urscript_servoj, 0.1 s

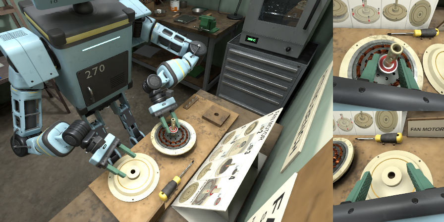R joints 17 29 -15 131 -154 66 9, 459 -192 93, 73 35 -58, 43 -91 -1, 73. L joints 83 29 -94 123 -165 82 86, 471 44 103, 75 -18 -64, -23 -97 1, 39. Torso joints 484. Base. Camera 807 -335 694, -50 51 -69, 73 69 -2
servoj([0.2891, 0.5099, -0.2562, 2.2908, -2.6962, 1.1511, 0.1539]) # right
rq_move(86) # right
servoj([1.4517, 0.5145, -1.6449, 2.1449, -2.8761, 1.4269, 1.5035]) # left
rq_move(165) # left
set_torso([0.484])
set_base([0.000, 0.000, 0.0000])

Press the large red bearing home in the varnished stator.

servoj([1.5292, 0.5053, -1.7583, 2.1301, -2.8679, 1.3835, 1.5992]) # left
rq_move(187) # left
set_base([0.000, 0.000, -0.0002])
